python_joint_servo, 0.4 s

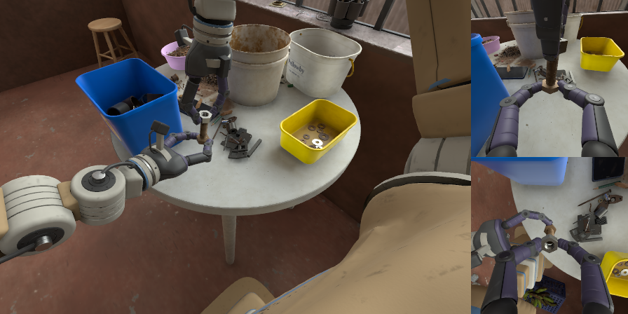R joints 145 33 -124 105 -63 35 -112, 422 -237 165, 8 16 -98, 8 -98 -16, 22, tips 0 -19 145, 0 19 146. L joints 100 -5 -121 87 11 -18 -170, 427 -222 98, 28 -91 -31, -96 -29 -2, 20, tips 0 20 145, 0 -17 145. Torso joints 304. Camera 108 -52 449, 49 -43 -76, -65 -76 0
right.servo_j([2.525, 0.584, -2.169, 1.841, -1.097, 0.614, -1.957])
right.gripper.move(0.022)
right.move_thumb(0.000, -0.019, 0.145)
right.move_index(0.000, 0.019, 0.146)
left.servo_j([1.743, -0.093, -2.116, 1.526, 0.185, -0.309, -2.961])
left.gripper.move(0.020)
left.move_thumb(0.000, 0.020, 0.145)
left.move_index(0.000, -0.017, 0.145)
torso.move(0.304)

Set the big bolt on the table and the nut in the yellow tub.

right.servo_j([2.575, 0.558, -2.250, 1.847, -1.021, 0.643, -2.801])
right.gripper.move(0.007)
right.move_thumb(0.000, -0.008, 0.141)
right.move_index(0.000, 0.002, 0.139)
left.servo_j([1.745, -0.093, -2.115, 1.527, 0.184, -0.308, -2.960])
left.gripper.move(0.005)
left.move_thumb(0.000, -0.002, 0.136)
left.move_index(0.000, 0.014, 0.129)
